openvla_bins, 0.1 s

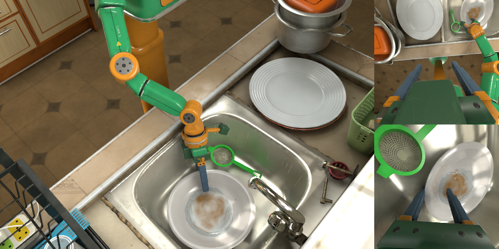R 46 163 1015, 16 84 51, 19 48 -86, 52. L 105 -341 833, 7 60 80, -70 60 -39, 80. Camera 939, -7 -60 -80

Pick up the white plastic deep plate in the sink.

128 128 127 127 128 128 166 128 128 128 128 128 128 255
